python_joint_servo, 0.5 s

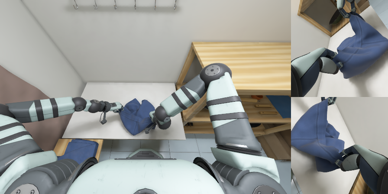R joints 104 8 51 131 58 43 8, 354 -49 147, -9 -5 -99, 94 32 -10, 0, tips 13 41 101, 18 53 106, 1 49 105, -10 43 102. L joints 102 62 46 120 18 7 -99, 417 183 152, 3 -2 -100, -56 83 -3, 0, tips 13 -44 99, 19 -51 105, 3 -47 104, -10 -43 102. Torso joints 797. Base. Head 0 56. Camera 126 2 777, 55 0 -83, 0 -100 0
right.servo_j([1.813, 0.143, 0.891, 2.290, 1.006, 0.751, 0.134])
right.gripper.move(0.000)
right.move_thumb(0.013, 0.041, 0.101)
right.move_index(0.018, 0.053, 0.106)
right.move_middle(0.001, 0.049, 0.105)
right.move_ring(-0.010, 0.043, 0.102)
left.servo_j([1.782, 1.076, 0.801, 2.100, 0.321, 0.129, -1.736])
left.gripper.move(0.000)
left.move_thumb(0.013, -0.044, 0.099)
left.move_index(0.019, -0.051, 0.105)
left.move_middle(0.003, -0.047, 0.104)
left.move_ring(-0.010, -0.043, 0.102)
torso.move(0.797)
base.move(0.000, 0.000, 0.000)
head.move(0.001, 0.980)

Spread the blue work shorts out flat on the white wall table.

right.servo_j([1.973, 0.206, 0.945, 2.371, 1.080, 0.706, 0.236])
right.move_thumb(0.019, 0.070, 0.081)
right.move_index(0.017, 0.025, 0.092)
right.move_middle(0.004, 0.037, 0.099)
right.move_ring(-0.010, 0.044, 0.103)
left.servo_j([1.957, 1.242, 0.822, 2.250, 0.458, 0.266, -1.506])
left.move_thumb(0.018, -0.068, 0.082)
left.move_index(0.016, -0.025, 0.092)
left.move_middle(0.004, -0.036, 0.098)
torso.move(0.795)
